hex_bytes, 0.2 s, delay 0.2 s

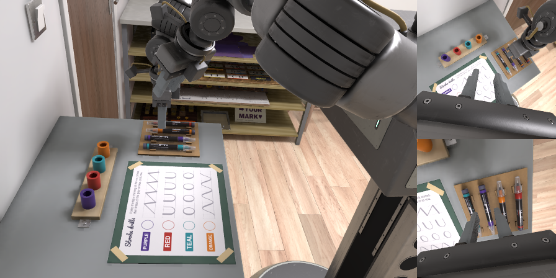R -82 526 834, 0 100 0, -6 0 100, 30. L -57 333 657, -38 87 33, 67 0 75, 30. Base. Camera 1481, 5 57 82, 100 -9 0

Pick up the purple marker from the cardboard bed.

802808843800800800B9D800800800800800800BA2800800800
